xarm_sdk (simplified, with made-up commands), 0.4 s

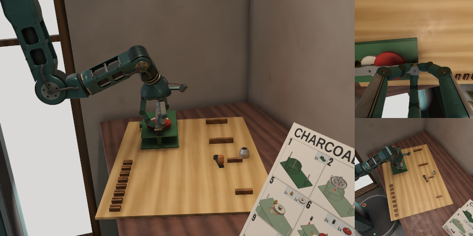R 434 19 100, 0 0 -100, -73 -68 0, 18, tips 0 -17 152, 17 10 152, -14 8 151. Base. Camera 240 -1107 562, 21 91 -37, 97 -25 -5
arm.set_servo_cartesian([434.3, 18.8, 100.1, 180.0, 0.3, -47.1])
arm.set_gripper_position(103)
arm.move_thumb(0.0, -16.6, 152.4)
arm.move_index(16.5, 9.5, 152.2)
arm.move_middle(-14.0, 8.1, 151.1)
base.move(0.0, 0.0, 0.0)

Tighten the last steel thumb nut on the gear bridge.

arm.set_servo_cartesian([434.6, 16.0, 101.1, 180.2, -0.3, -63.6])
arm.set_gripper_position(97)
arm.move_thumb(0.0, 12.3, 134.5)
arm.move_index(-17.4, -10.4, 126.1)
arm.move_middle(16.0, -8.9, 127.6)
